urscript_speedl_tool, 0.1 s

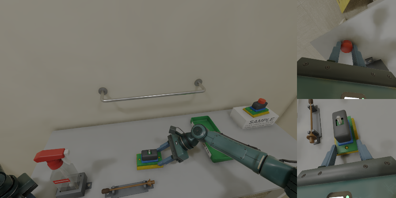R 50 576 349, -75 65 -8, -11 0 99, 53. L -414 585 168, 0 100 -1, 51 1 86, 30. Base. Head 0 37. Camera 1404, 0 60 80, 100 0 0

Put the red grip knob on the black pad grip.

speedl(in_tool([0.000, 0.000, 0.000, 0.00, 0.00, 0.00]), a=5) # right
rq_move(155) # right
speedl(in_tool([-0.003, 0.001, -0.093, 0.00, 0.00, 0.00]), a=5) # left
rq_move(255) # left
set_base([0.000, 0.000, 0.00])
set_head([0.00, 0.00])
